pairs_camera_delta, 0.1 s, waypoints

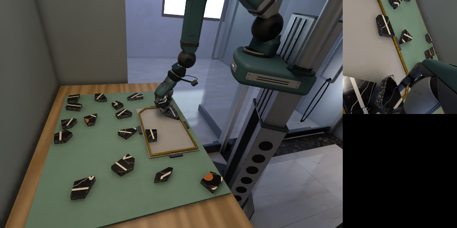R -43 -52 859, -11 59 80, -82 40 -41, 24, tips 15 19 124, 16 72 125, 6 45 64. Base. Camera 515, 11 -82 -56

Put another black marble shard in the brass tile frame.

position x=-2 y=+1 z=+2 rotation rx=+0.1 ry=-0.2 rz=-0.1 grip=-14 thumb thumb_x=+1 thumb_y=+10 thumb_z=-1 index index_x=+1 index_y=-10 index_z=-2 middle middle_x=+0 middle_y=+0 middle_z=+0 | base forward=+0 left=+0 turn_left=+0.0
